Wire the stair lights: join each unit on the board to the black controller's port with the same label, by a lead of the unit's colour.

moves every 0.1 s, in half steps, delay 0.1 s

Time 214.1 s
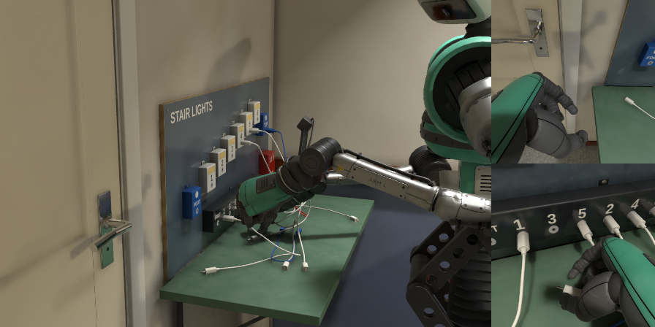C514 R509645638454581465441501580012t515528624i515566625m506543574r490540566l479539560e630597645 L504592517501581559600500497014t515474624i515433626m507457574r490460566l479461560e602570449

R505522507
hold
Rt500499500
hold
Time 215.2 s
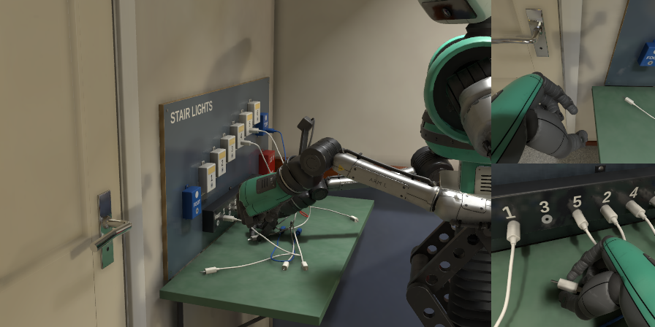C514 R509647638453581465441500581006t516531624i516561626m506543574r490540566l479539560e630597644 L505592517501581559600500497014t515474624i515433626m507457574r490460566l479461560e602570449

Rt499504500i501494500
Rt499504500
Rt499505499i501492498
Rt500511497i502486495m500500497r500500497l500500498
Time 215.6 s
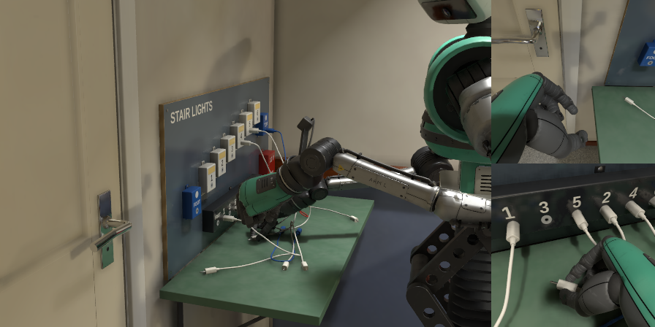C514 R509647638453581465441500581002t516533625i516558627m506543574r490540566l479539560e631597644 L505592517501581559600500497014t515474624i515433626m507457574r490460566l479461560e602570449

Rt500516495i503481493l501500497
Rm500500497r500500497
Rm500500497r500500497l501501497
Rm500500497r500500497
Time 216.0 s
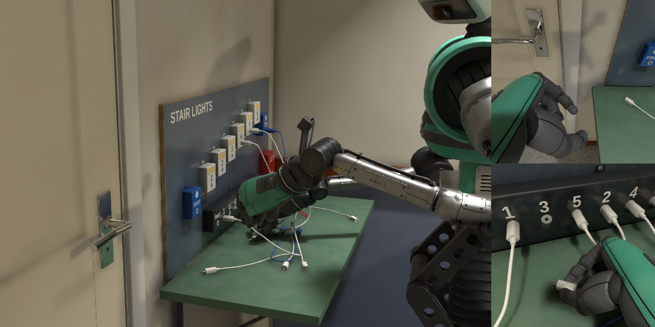C514 R509647638453581465441501581001t517534625i518556626m506543571r490540563l479539557e631597644 L505592517501581559600500497014t515474624i515433626m507457574r490460566l479461560e602570449

R500504500
R500492500t500516495m500500497r500500497l500500498
R498476498498500498500e499496512
R495440491494506497500t501514495i501485494m500500497r500501497l500500498e493494513
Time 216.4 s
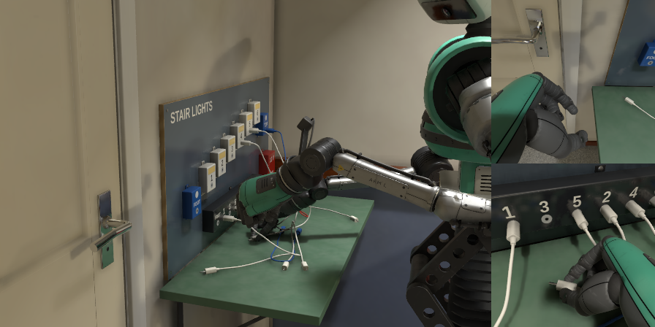C514 R509647638454581465441501581001t515534625i518556626m506543567r490540559l479540554e631597645 L504592517501581559600500497014t515474624i515433626m507457574r490460566l479461560e602570449

R495410485489512493500t501510497i500489496m500500497l500501498
R498400482481524488500t501509498i500490497m500501498
R500406480471532483500t501511497i501488496r499501499
R502418480464538482500t501512496i502487495m500501499l500501499
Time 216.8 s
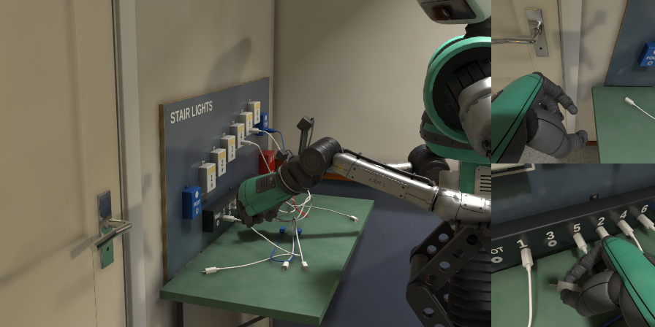C514 R509629635454580462452513587002t515533625i516556626m506544564r490541557l479541552e626597643 L505592517501581559600500497014t515474624i515433626m507457574r490460566l479461560e602570449

R502428480462540482500t501514496i502485495r500501499
R502436482461540486500t502515495i502484494r500502499e453500463
R500440484461542488500t502517495i502483494e456492480
R495444487461544492500i503483493e457484504
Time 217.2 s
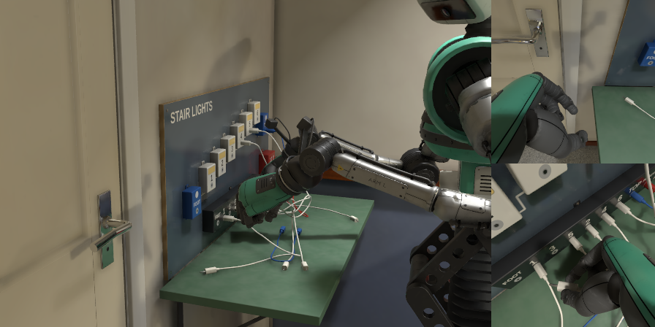C514 R509614631449573455481542589002t514534625i516556626m506545563r490543556l478542551e617597637 L504592517501581559600500497014t515474624i515433626m507457574r490460566l479461560e602570449

R491448489460544496500e461482510
R485454493462544498500e465484509
R476458494464542503500t502512497i502487496e465484505
R466468499467538505500t502508498i501491497e467480511
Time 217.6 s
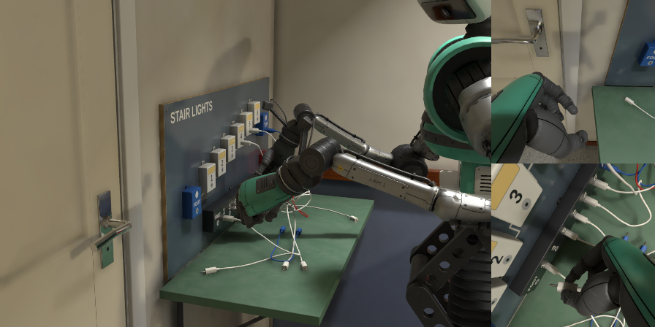C514 R505603629435562455509565575002t514534625i516556626m506545563r490543556l478542551e609593639 L504592517501581559600500497014t515474624i515433626m507457574r490460566l479461560e602570449

R459478506473532505500m500500501r500500501l500499501e468478515
R461488510484522504500r500499501e473482509
R469496509490512503500r500499501e480488500
R484500504
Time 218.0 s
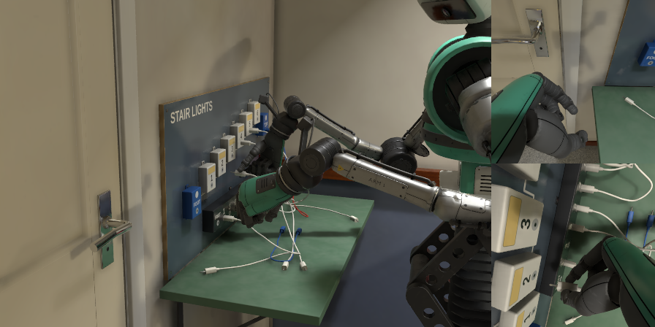C514 R497599631425552460521577560002t514533625i516556626m506545564r490542557l478541552e604590641 L504592517501581559600500497014t515474624i515433626m507457574r490460566l479461560e602570449

R494498501
hold
hold
hold
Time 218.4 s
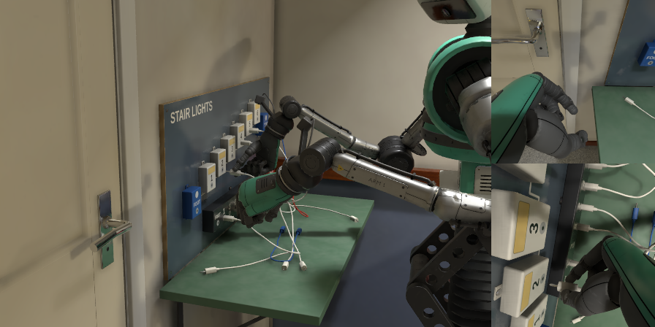C514 R496599631424551460521578559002t514533625i516556626m506545564r490542557l478541552e603589640 L504592517501581559600500497014t515474624i515433626m507457574r490460566l479461560e602570449

hold
hold
hold
hold
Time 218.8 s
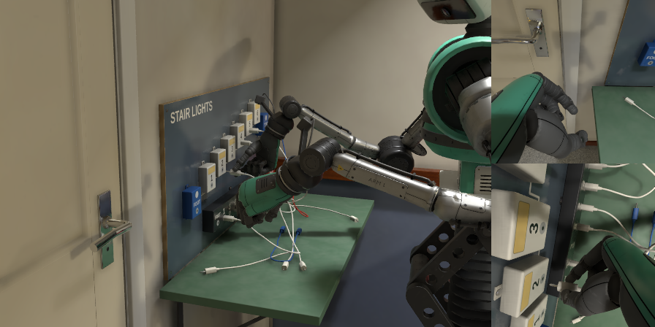C514 R496599631424551460521578559002t514533625i516556626m506545564r490542557l478541552e603589640 L504592517501581559600500497014t515474624i515433626m507457574r490460566l479461560e602570449

hold
hold
hold
hold
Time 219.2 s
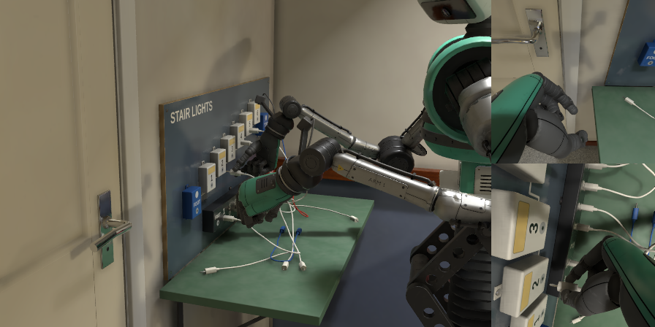C514 R496599631424551460521578559002t514533625i516556626m506545564r490542557l478541552e603589640 L504592517501581559600500497014t515474624i515433626m507457574r490460566l479461560e602570449

hold
hold
hold
hold
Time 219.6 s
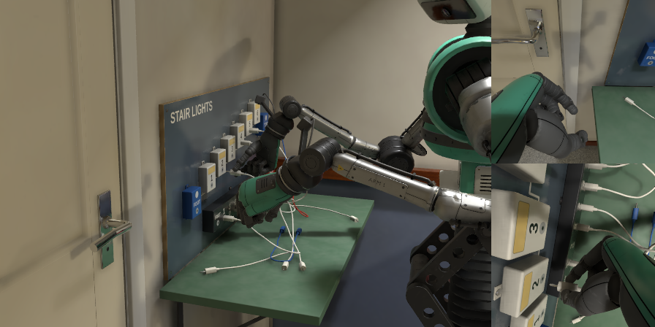C514 R496599631424551460521578559002t514533625i516556626m506545564r490542557l478541552e603589640 L504592517501581559600500497014t515474624i515433626m507457574r490460566l479461560e602570449

hold
R498498502498506496500
R496496504497512492500e480486504
R493494505497516490500
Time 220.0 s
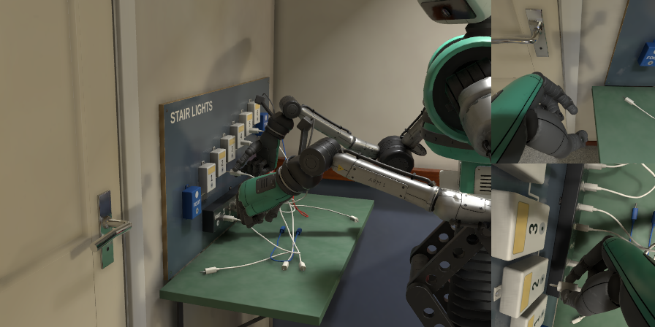C514 R495599631424552461524578558002t514533625i516556626m506545564r490542557l478541552e601588641 L504592517501581559600500497014t515474624i515433626m507457574r490460566l479461560e602570449

R493494505497514490500e475480508
R492494503497508492500
R489498505
R490500503500500500500
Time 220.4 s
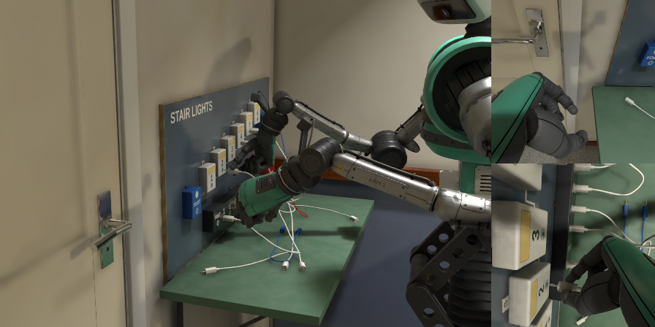C514 R494598633425557466534577554002t514533625i516556626m506545564r490542557l478541552e597585641 L504592517501581559600500497014t515474624i515433626m507457574r490460566l479461560e602570449

R491500505
R494498503
hold
hold
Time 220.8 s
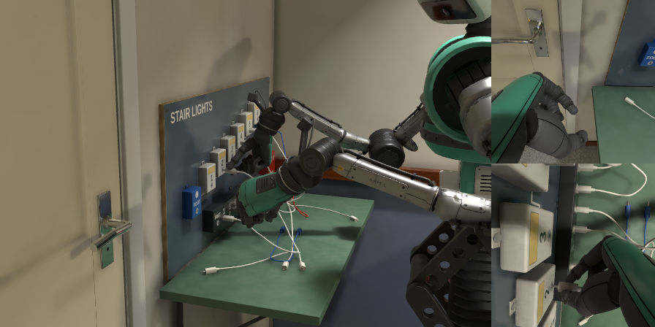C514 R492598633425556466534577554002t514533625i516556626m506545564r490542557l478541552e597585641 L505592517501581559600500497014t515474624i515433626m507457574r490460566l479461560e602570449

Rt502510497i502490497m500500501r500500501l501500501
Rt502512497i502488496r500501500l501500500
R496500500500504500500t502513496i502486495m500500499r500501499
R492500499500508500500t503514495i502484494l500501499
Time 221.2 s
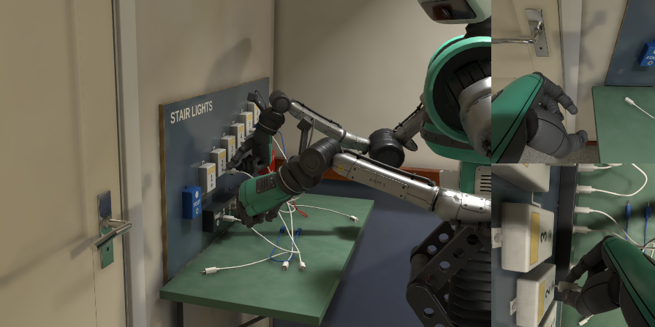C514 R492598633424556467534577554002t513534625i516557626m506545565r490543558l478541552e597585641 L504592517501581559600500497014t515474624i515433626m507457574r490460566l479461560e602570449

R490498499500508500500t504513496i503486495l500501499
R490498499t504514496i503484494m500500499
Rt504515496i503483494
Rt504516495r500500499
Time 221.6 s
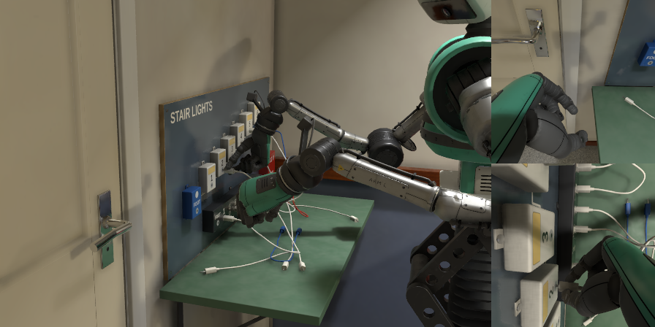C514 R491598633423557470536577553001t513534624i517556626m506545563r490543557l478542551e595584640 L505592517501581559600500497014t515474624i515433626m507457574r490460566l479461560e602570449

hold
Rt504515495i503482493
R494500499t505518494i504478491
R492500501t506527489i506469485
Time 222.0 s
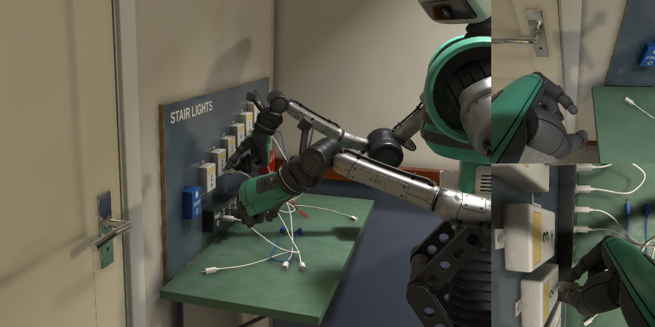C514 R491598633423557470536577553001t513535624i516557627m506545563r490543556l478542551e595584640 L505592517501581559600500497014t515474624i515433626m507457574r490460566l479461560e602570449

R488500503t506531486i507467482
R484500502
R482500502t507531486
R480498502i507467483
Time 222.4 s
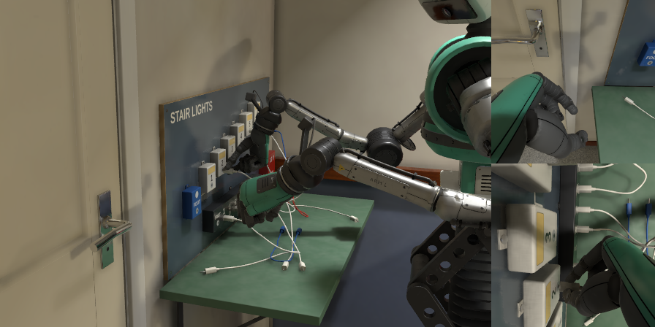C514 R490598634423557470536577553000t512536624i516556626m506545563r490543556l478542551e594583640 L505592517501581559600500497014t515474624i515433626m507457574r490460566l479461560e602570449

R482498500
R482500500
Rt509529487
R484500500t507529487i507466482
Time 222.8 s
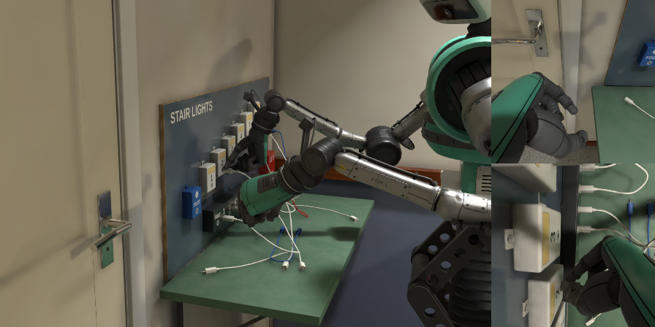C514 R489597634423557470536577553000t511537624i516557627m506545563r490543556l478542551e593583640 L505592517501581559600501497014t515474624i515433626m507457574r490460566l479461560e602570449

hold
hold
R484498498
hold
R492500499
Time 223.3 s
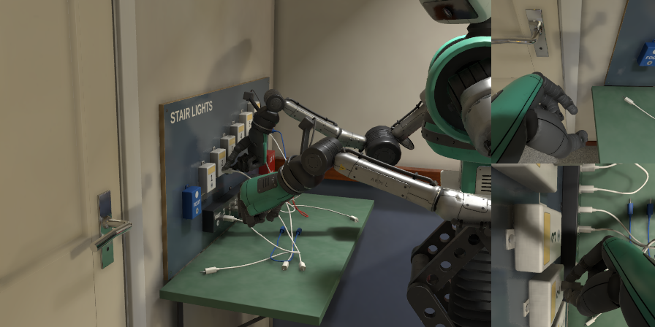C514 R489597634424557470537577553000t511537623i516557627m506545563r490543556l478542551e593582640 L505592517501581559600500497014t515474624i515433626m507457574r490460566l479461560e602570449

R500500498
R502502498
R504502498
R504502498
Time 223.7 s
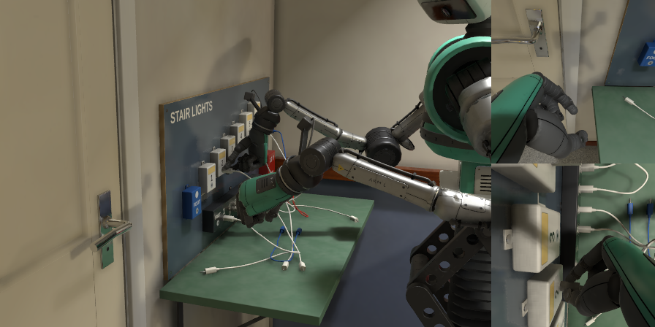C514 R489597634423557470536577553000t512536624i516557626m506545563r490543556l478542551e594583640 L504592517501581559600500497014t515474624i515433626m507457574r490460566l479461560e602570449

Rt506527488i506470485
Rt505523491i505474488
Rt505526489i506471486
Rt503522492i504477490
R504500498t501508498i501492498
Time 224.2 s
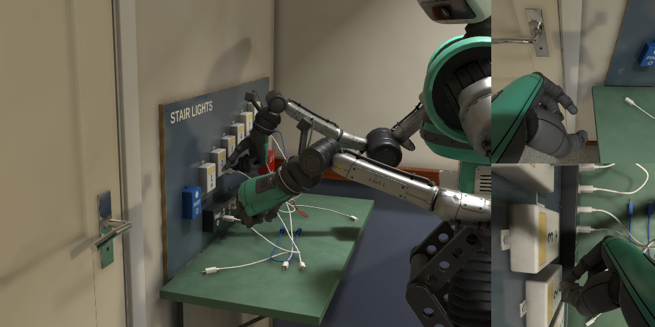C514 R490598634423556470536577553000t513535624i516556626m506545563r490543556l478542551e595584640 L504592517501581559600500497014t515474624i515433626m507457574r490460566l479461560e602570449

R504498498t500499500i500501500
R504498500i499501500
R508494501500498500500t500499499i500502499
R522478506t500499499i500502499
